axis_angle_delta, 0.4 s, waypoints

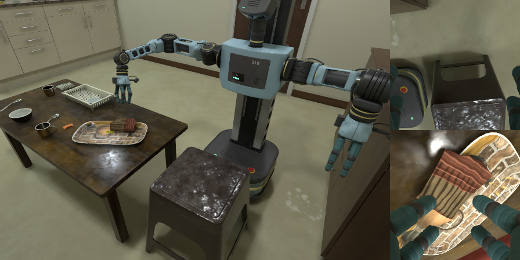R 428 -555 137, 34 23 -91, 26 91 32, 36, tips 19 -26 131, 19 26 131, -19 26 131, -19 -26 131. L 489 445 278, 0 0 -100, 100 -9 0, 112, tips 19 66 131, 19 -66 131, -19 -66 131, -19 66 131. Camera 1128 350 705, -69 -44 -57, -54 84 1

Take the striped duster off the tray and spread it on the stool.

right position: -2.4 -1.2 -3.4; rotation: 0.55 -0.10 -0.83 31.5; gripper: 3.6; thumb: 0.0 0.0 0.0; index: 0.0 0.0 0.0; middle: 0.0 0.0 0.0; ring: 0.0 0.0 0.0
left position: 0.0 0.0 0.0
